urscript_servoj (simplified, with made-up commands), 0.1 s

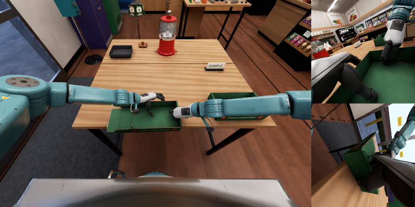R joints 81 46 -118 110 30 -18 2, 442 -121 883, 50 1 -87, -2 100 0, 4, tips 16 39 122, 21 58 123, 4 59 123. L joints 79 26 -116 84 46 0 59, 481 -11 890, -10 -46 -88, -72 65 -26, 91, tips 17 4 124, 21 -98 126, 4 -106 125. Torso joints 376. Base. Head 0 54. Camera 118 0 1423, 59 0 -81, 0 -100 0
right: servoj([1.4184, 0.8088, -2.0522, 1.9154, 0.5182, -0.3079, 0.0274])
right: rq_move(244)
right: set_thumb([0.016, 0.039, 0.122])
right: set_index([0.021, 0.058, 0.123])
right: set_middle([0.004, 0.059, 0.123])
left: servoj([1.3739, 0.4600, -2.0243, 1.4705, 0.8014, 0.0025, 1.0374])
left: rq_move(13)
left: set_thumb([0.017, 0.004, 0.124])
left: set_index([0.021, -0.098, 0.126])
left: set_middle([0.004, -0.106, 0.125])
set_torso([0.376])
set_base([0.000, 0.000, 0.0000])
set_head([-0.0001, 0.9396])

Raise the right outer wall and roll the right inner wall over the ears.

right: servoj([1.4275, 0.8054, -2.0530, 1.9172, 0.5244, -0.3084, 0.0267])
right: rq_move(255)
right: set_thumb([0.016, 0.062, 0.112])
right: set_index([0.020, 0.040, 0.116])
right: set_middle([0.004, 0.051, 0.120])
left: servoj([1.3276, 0.4654, -1.9946, 1.4500, 0.7752, 0.0152, 1.0103])
left: rq_move(14)
left: set_thumb([0.009, 0.006, 0.123])
left: set_index([0.021, -0.094, 0.127])
set_base([0.000, 0.000, 0.0002])
